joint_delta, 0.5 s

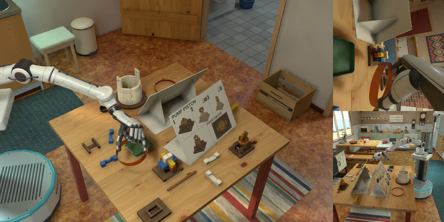R joints 16 64 48 -80 45 26, 861 -406 145, -13 -67 -73, 93 -34 14, 73, tips 23 7 179, 22 141 178, 9 61 105, -14 57 94, -30 56 85. Torso joints 535. Base. Camera 876 -1583 1464, 10 73 -68, 99 -14 0

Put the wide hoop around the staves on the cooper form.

R446441448552542553561t500456487i500542478m500501499r500500500l500500499 B500500500
